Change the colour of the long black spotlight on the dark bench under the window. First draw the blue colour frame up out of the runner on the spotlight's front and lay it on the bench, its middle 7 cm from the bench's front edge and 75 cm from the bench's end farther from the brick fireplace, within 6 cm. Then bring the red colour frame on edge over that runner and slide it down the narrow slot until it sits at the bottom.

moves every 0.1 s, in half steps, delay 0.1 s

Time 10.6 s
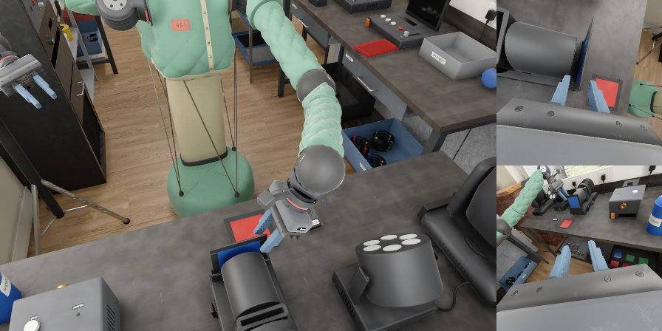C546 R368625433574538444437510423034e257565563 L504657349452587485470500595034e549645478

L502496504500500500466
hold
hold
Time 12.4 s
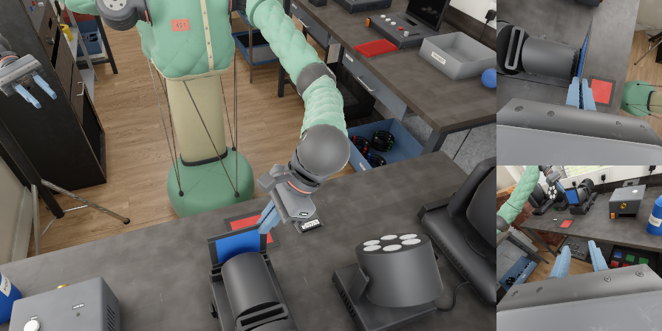C546 R368625433574538444437510423034e257565563 L504645349453587485470500595003e549638476

L491498514496500499500
L477502525491500495500e511524512
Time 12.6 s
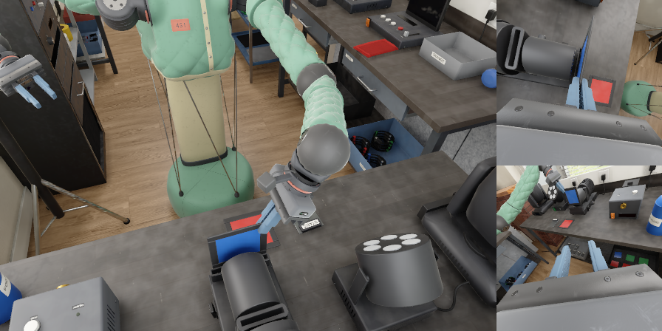C546 R368625433574538444437510423034e257565563 L503645350453587484470501595003e549640476

L456510544484498492500e523548519
L439516558479498488500e530562530
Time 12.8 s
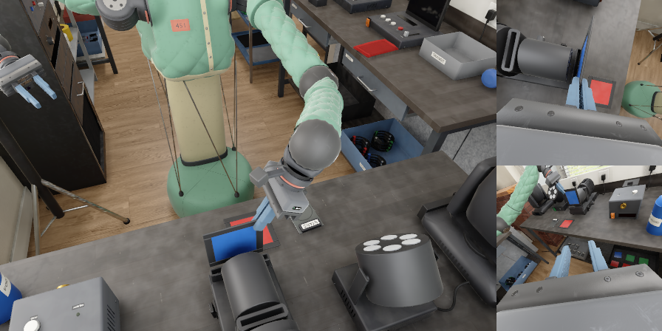C546 R368625433574538444437510423034e257565563 L499647353456587479469507595003e553645479

L427522564473498486500
L423524561470498483500
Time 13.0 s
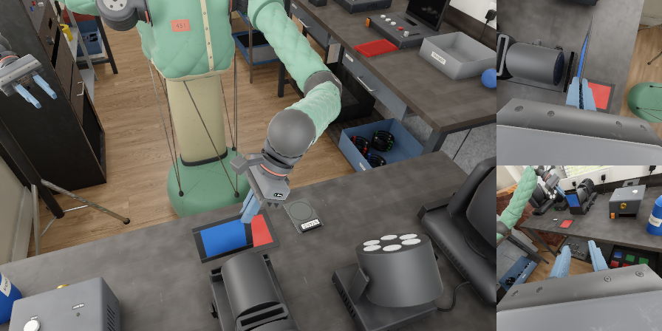C546 R368625433574538444437510423034e257565563 L491649360462587470469518593003e558652483

L423526556470496483500
L422528550468494482500
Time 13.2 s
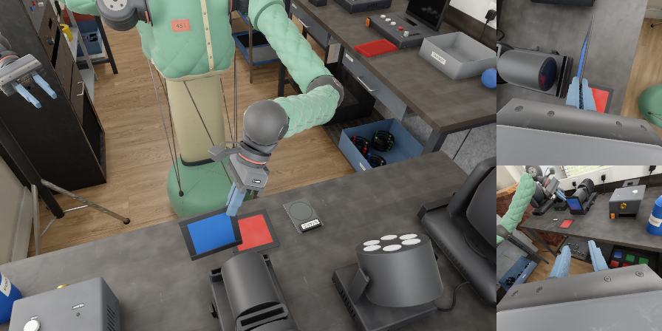C546 R368625433574537444437510423034e257565563 L483652366468586460469531590003e560658486

L426530543467494483500
L429530535466492482500
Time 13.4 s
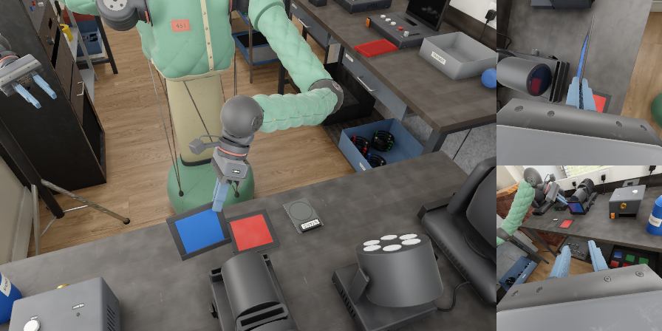C546 R368625433574537444437510423034e257565562 L475655370475582449470543585003e560662489

L435530529467490483500
L438528524468490482500
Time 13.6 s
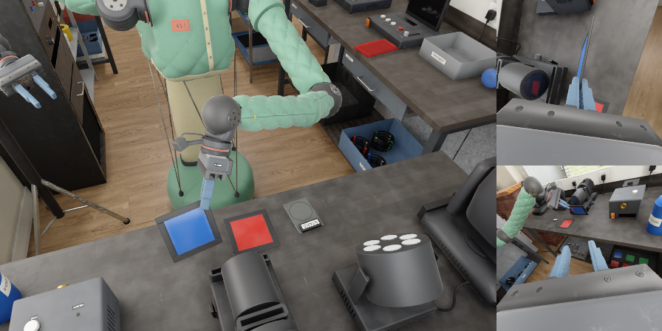C546 R368625433574538444437510423034e257565562 L470658372480578441470553580003e560664489

L438532522468490482500
L438534519467488480500
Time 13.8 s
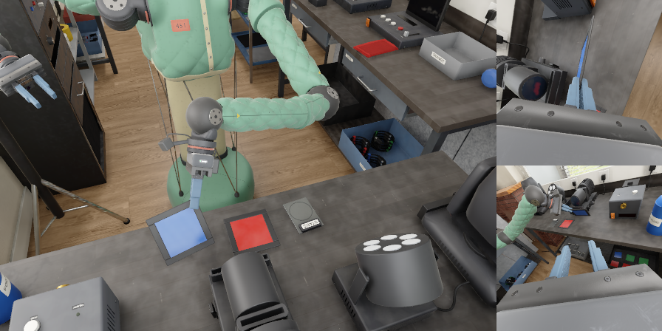C546 R368625433574538444437510423034e257565562 L461663375490570429471566570003e557669490

L442532517467488480500
L439532517467488480500
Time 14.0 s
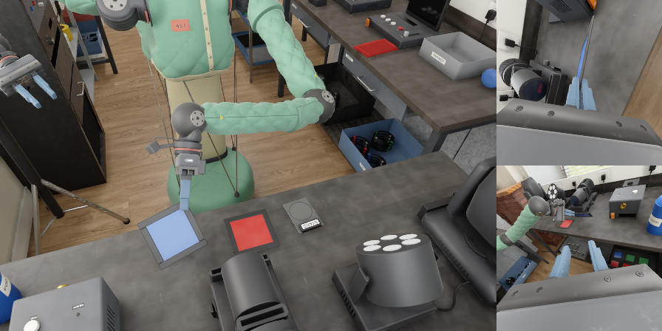C546 R368625433574538444437510423034e257565562 L455667376498561421474576560003e553672490

L443532515468486482500
L442532517468486482500
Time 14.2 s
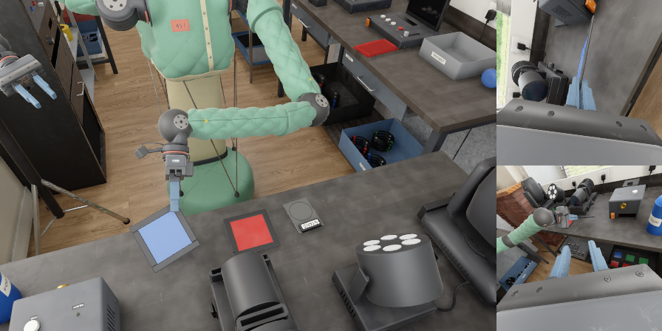C546 R368625433574538444437510423034e257565562 L448670378506552415476584549003e548675489

L445534517468486482500
L442534517470486480500
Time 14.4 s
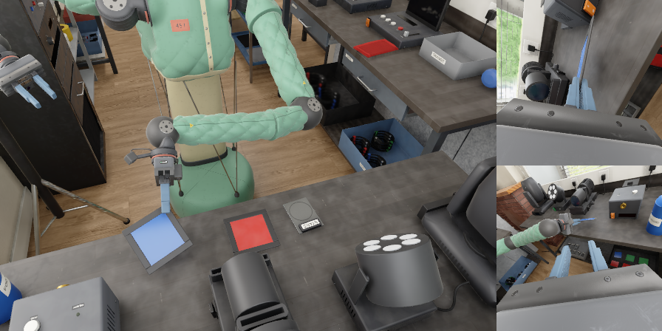C546 R368625433574538444437510423034e257565562 L444673379512544411479589541003e546677489

L443532518470484480500
L442534520470484480500e426514486
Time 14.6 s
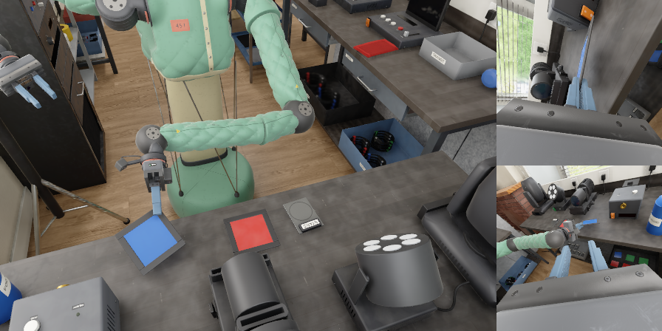C546 R368625433574538444437510423034e257565562 L436678381522530407485595527003e536681487

L442536523470486480500
L442534523470486480500
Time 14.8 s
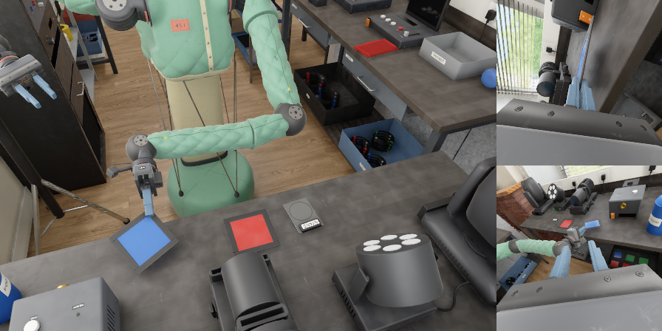C546 R368625433574538444437510423034e257565562 L431681382527520406489598518003e533681487

L451536522474488484500
L464532515479490488500
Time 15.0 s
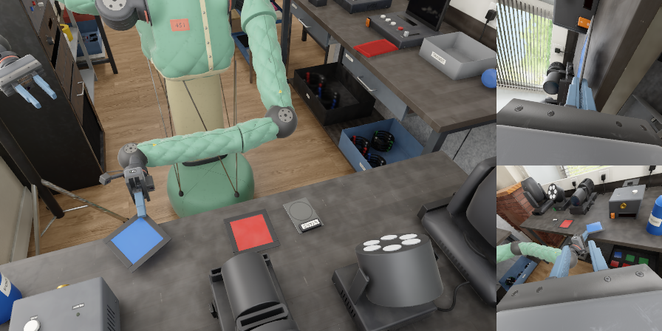C546 R368625433574538444437510423034e257564562 L425686385533508406496600507003e525683486

L481532505488494493500
L494530498
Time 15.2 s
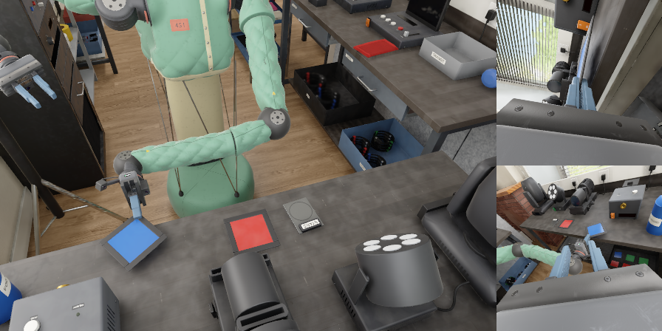C546 R368625433574538444437510423034e257564562 L421690385536500407500600500003e518686486

L503524497e484504500
L504514498
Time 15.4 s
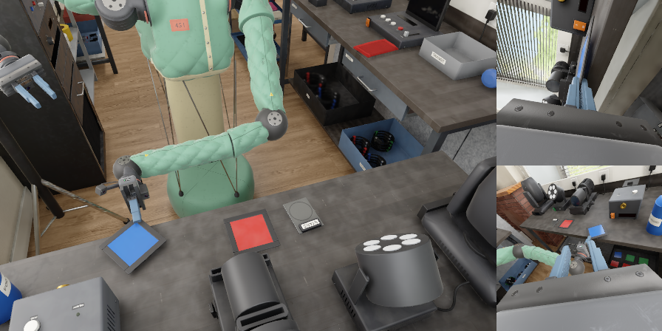C546 R368625433574538444437510423034e257564562 L421694385537500407500600500003e517686486

L503502500498500499500
hold
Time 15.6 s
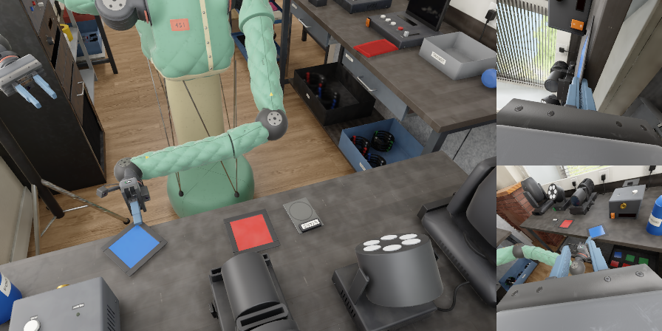C546 R368625433574538444437510423034e257564562 L422694384537500407500600500003e517686486

hold
hold
L500496503499500502521
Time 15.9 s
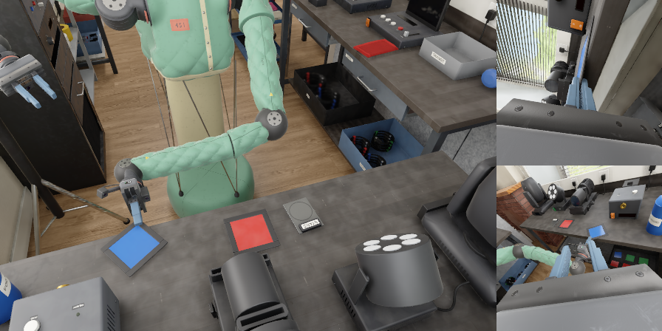C546 R368625433574538444437510423034e257564562 L421694384537499407501600500003e517686486

hold
hold
hold
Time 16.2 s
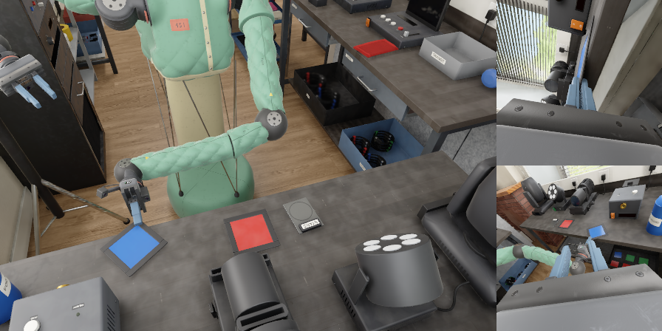C546 R368625433574538444437510423034e257564562 L421695384537499407500600499020e517686486

L501496506500500500540
L496494517500500500540
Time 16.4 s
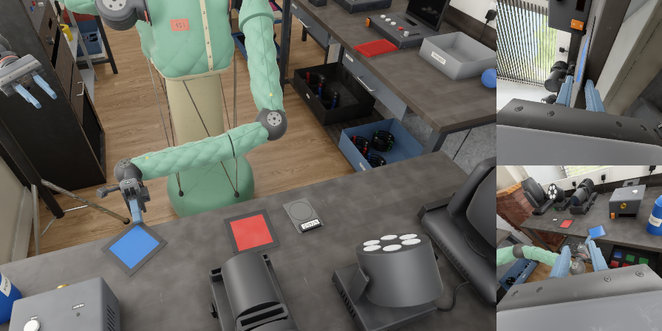C546 R368625433574538444437510423034e257564562 L421694384537499407500600499024e517686486

L489494535500500500540
L482498563501502498536
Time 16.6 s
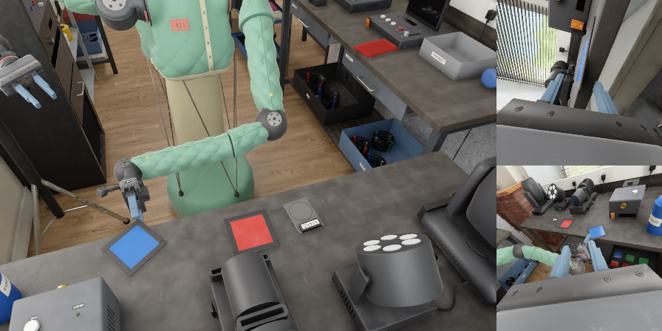C546 R368625433574538444437510423034e257564562 L421694387537499407500600499064e517687487

L478504586503506497500e505518512
L486510592508510494500e521514512
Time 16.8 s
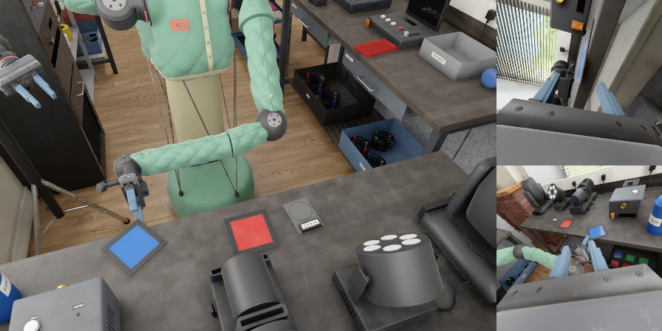C546 R368625433574538444437510423034e257564562 L418695394535500406501600500092e518689488

L498510581513512490500e532508511
L513504560518514484500
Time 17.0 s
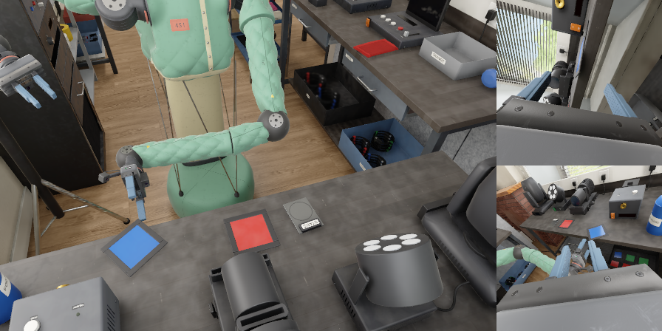C546 R368625433574537444437510423034e257564562 L417696403531502405504600504100e523690490

L525494536524514481500
L534486518526512478500
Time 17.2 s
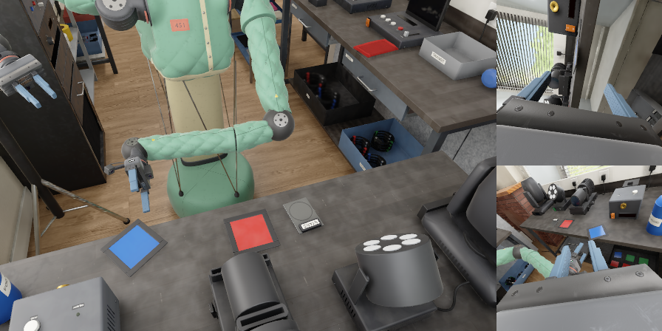C546 R368625433574538444437510423034e257564562 L419696409527507404510599510100e528689490

L539482506529512477500
L541478498529512477500
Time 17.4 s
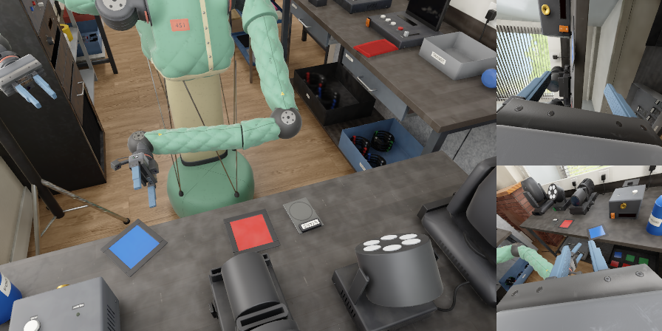C546 R368625433574538444437510423034e257565562 L422695410523515404519596520100e534685489

L544476494530512476500e546450486
L547476490530512476500e544446484
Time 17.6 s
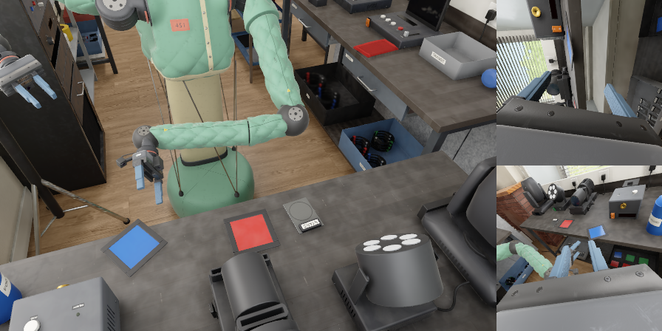C546 R368625433574538444437510423034e257565562 L425694410521522405526593527100e537683489

L550476484529512477500e541448488
L552476481531510479500e542448490
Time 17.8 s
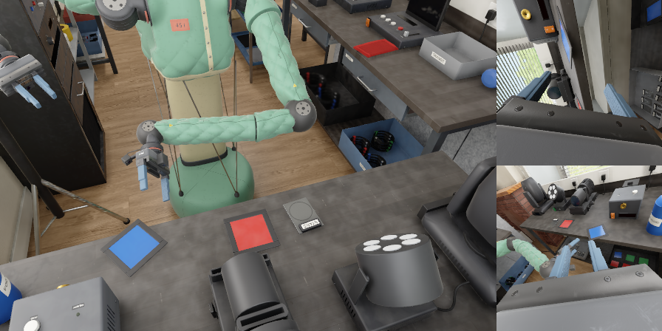C546 R368625433574538444437510423034e257565562 L431691408519533407538584538100e545674487

L553476479531512479500
L555476478531514479500
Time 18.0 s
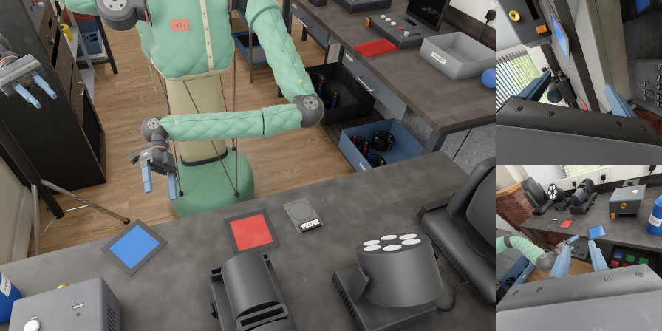C546 R368625433574538444437510423034e257565562 L437689406519541411546577545100e550668486

L560476474531514479500
L563478474529514480500
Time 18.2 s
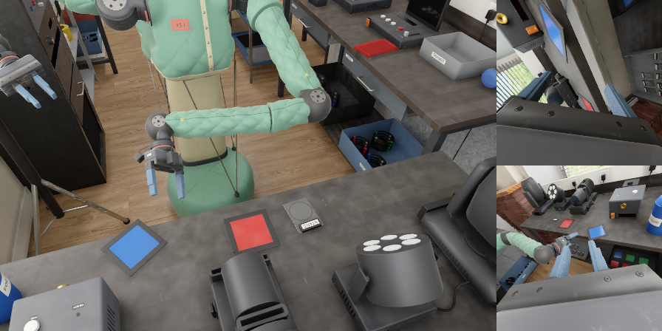C546 R368625433574538444437510423034e257565562 L441687404518547414552570549100e553665486

L564480473529514480500
L565478471529516480500
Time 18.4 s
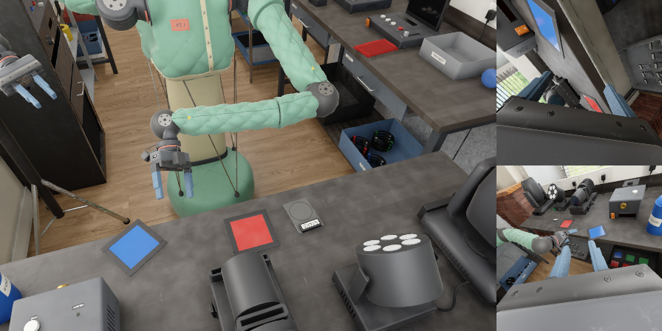C546 R368625433574538444437510423034e257565562 L449685400517557420562557554100e560657486

L570480469531516481500
L572484469531518481500
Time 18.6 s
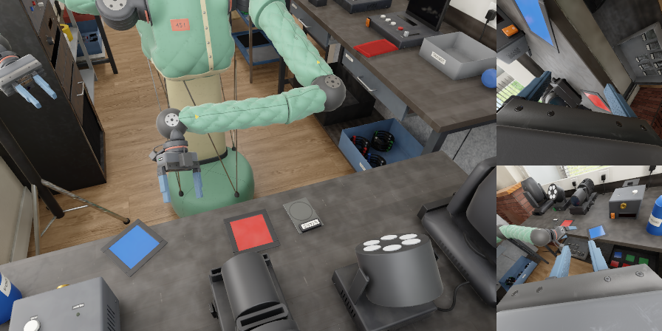C546 R368625433574538444437510423034e257565562 L456683396517564426569546556100e564650487

L576486467528520482500
L579488467527520480500
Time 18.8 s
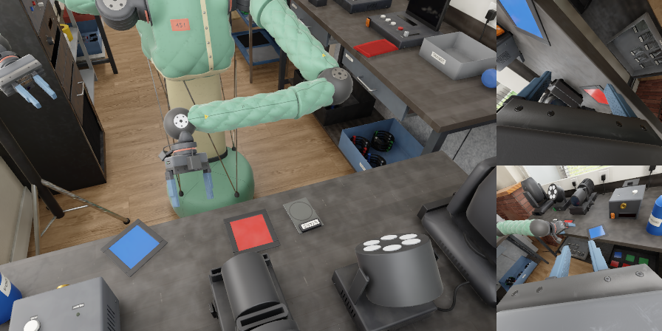C546 R368625433574538444437510423034e257565562 L462682394517570431574537556100e566647487

L583490465528522482500
L587494463527524483500
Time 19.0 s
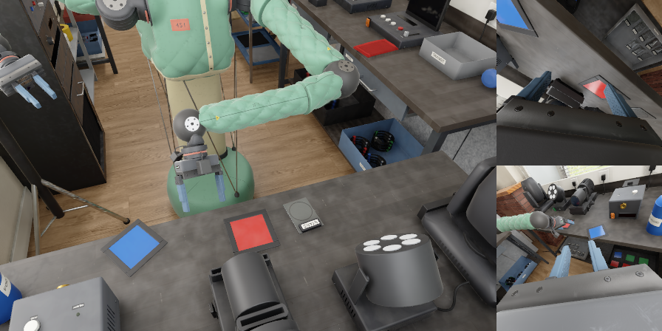C546 R368625433574538444437510423034e257565562 L472681389517576438582524552100e572640489

L590500463523526485500
L589506465520528485500
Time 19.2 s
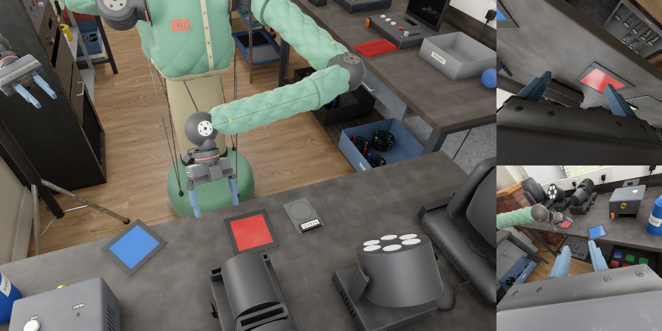C546 R368625433574538444437510423034e257565562 L479681386517580443586516548100e574637489

L588508466519528487500
L569504474513522490500
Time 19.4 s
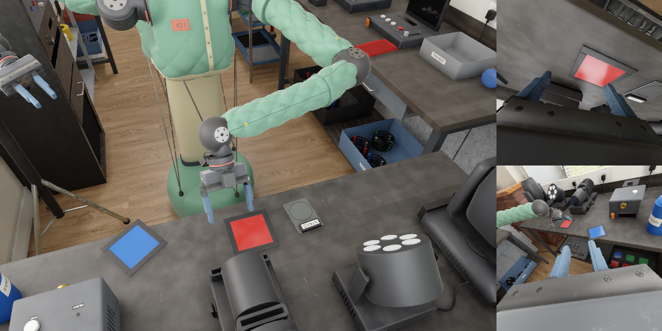C546 R368625433574538444437510423034e257565562 L491682381515584448593506538100e579633492

L544502484508514494500
L519500495
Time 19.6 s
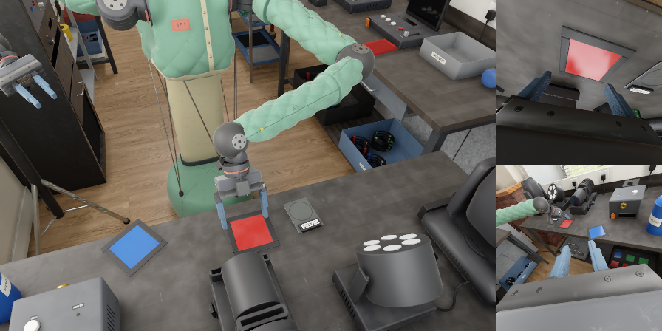C546 R368625433574538444437510423034e257565562 L498683378514586451595502531100e581632493

L506496502501502498500
hold
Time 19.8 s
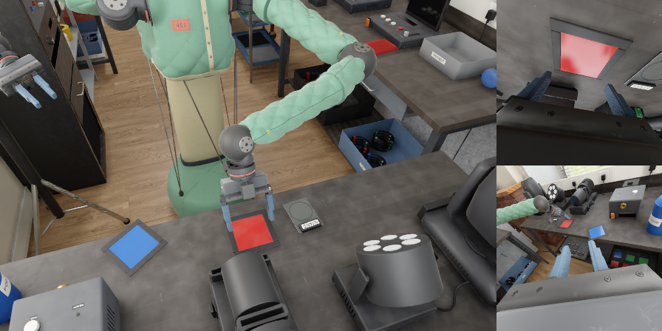C546 R368625433574538444437510423034e257565562 L499683377514586452596500529100e581632493

hold
L502510501
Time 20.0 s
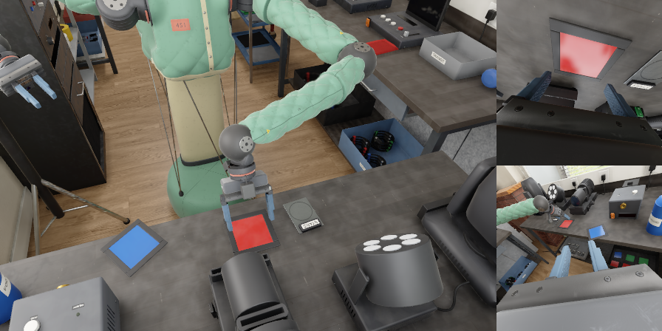C546 R368625433574537444437510423034e257565562 L499683377515587452596500529100e581632493

L503524503
L503538503
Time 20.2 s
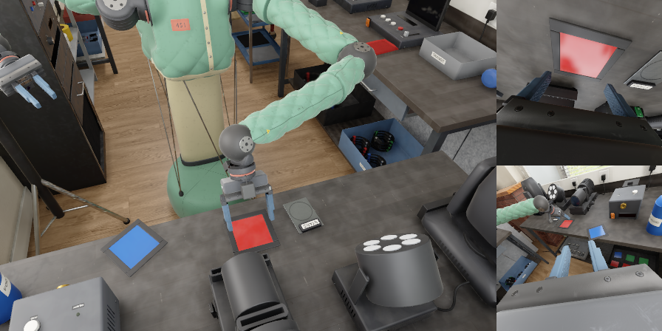C546 R368625433574537444437510423034e257565562 L499684377515586452596500529100e581632493

L503542503
L500536503
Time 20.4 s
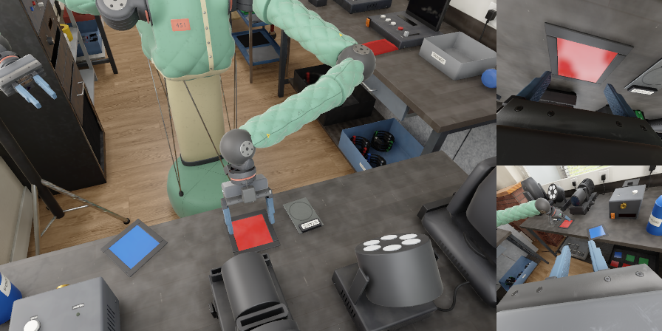C546 R368625433574538444437510423034e257565562 L499688377515587452596500529100e581634494

L500524503
L499510507500498500500
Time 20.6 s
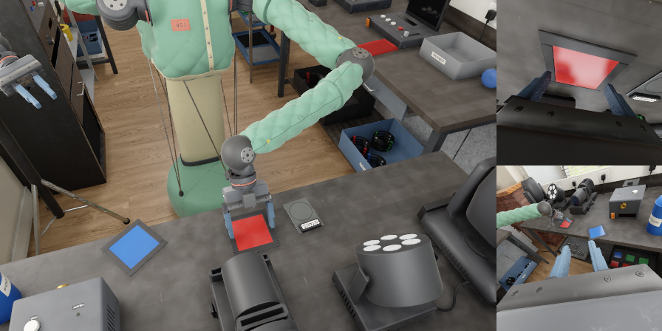C546 R368625433574538444437510423034e257565562 L499693377515587452596500529100e580637494

L499504514500494500500e491500492
L494504532500482500500
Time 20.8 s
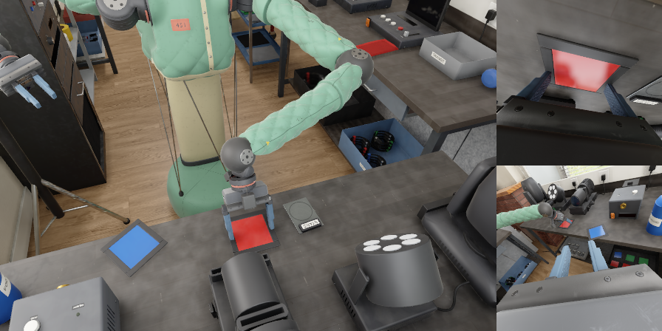C546 R368625433574537444437510423034e257565562 L499693378515586452595500530100e580637494

L491504545500472500500
L487504557502466501500
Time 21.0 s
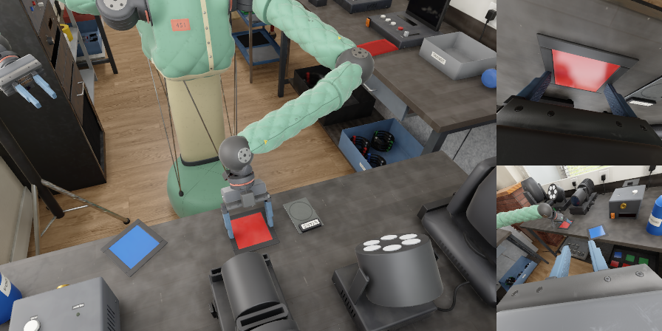C546 R368625433574538444437510423034e257565562 L498693381519586453593500537100e580637494

L484504560502464501500
L487504554502466501500
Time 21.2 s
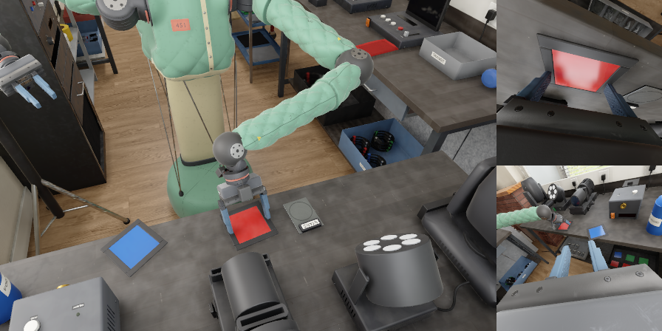C546 R368625433574538444437510423034e257565562 L497693387524586456587500548100e579638493

L490504544502474501500
L496504527502484501500
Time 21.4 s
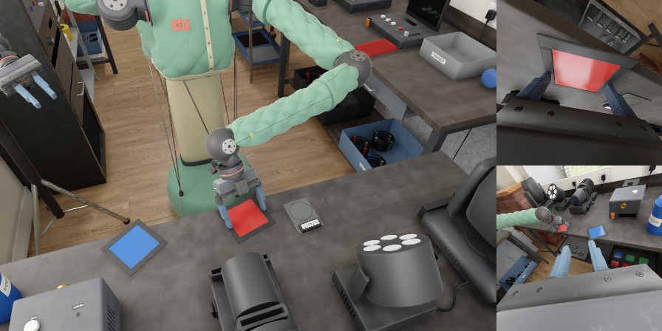C546 R368625433574538444437510423034e257565562 L495693392529586459581500558100e578639493

hold
L502494507
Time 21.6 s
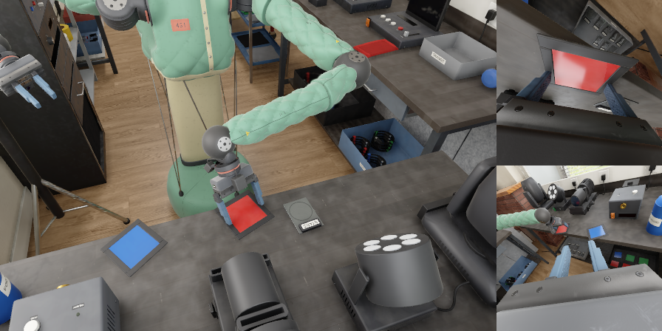C546 R368625433574538444437510423034e257565562 L495693393531586460579500561100e578639493

L502484510499498502460
L504466524493492502460
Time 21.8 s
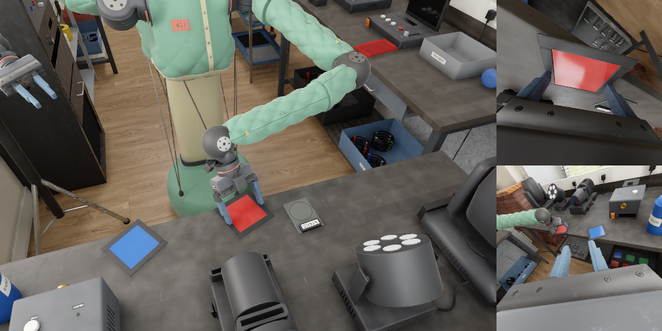C546 R368625433574538444437510423034e257565562 L495693394531586460579500561100e578639493

L502454541487488503460
L501456555481484505460
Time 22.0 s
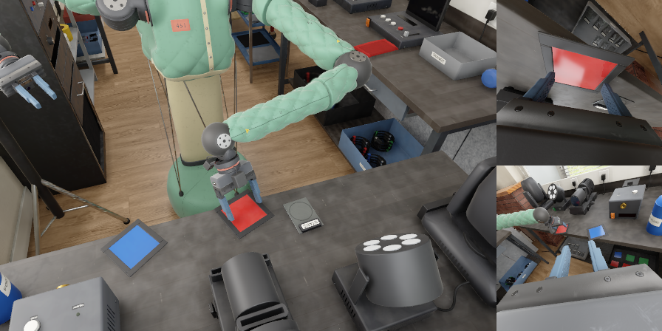C546 R368625433574538444437510423034e257565562 L495689397532585459577503564066e581638495

L500468562474482507477
L500482557470482509500
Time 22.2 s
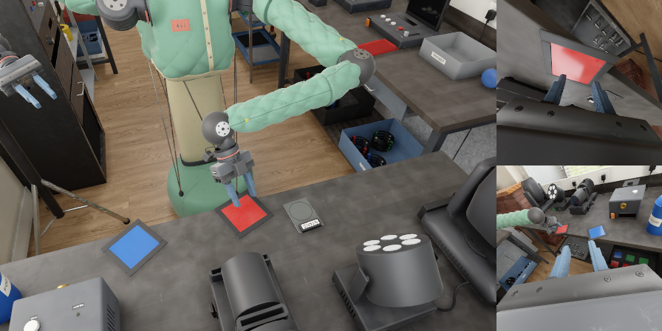C546 R368625433574537444437510423034e257565562 L495686401532583455574508567038e583638496

L498488550467484512500
L497494544466488513500
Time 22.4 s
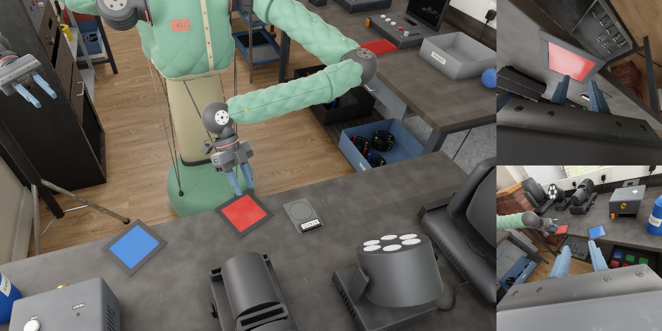C546 R368625434574537444437510423034e257565562 L495684407533579448569517570036e586640499

L497496539466490513500
L499498536466492516500
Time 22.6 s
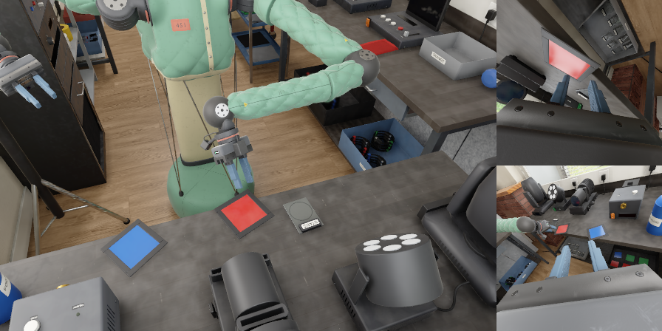C546 R368625433574538444437510423034e257565562 L494683413531572438563533570036e590645505

L497500532465492518500
L498502527465494518500
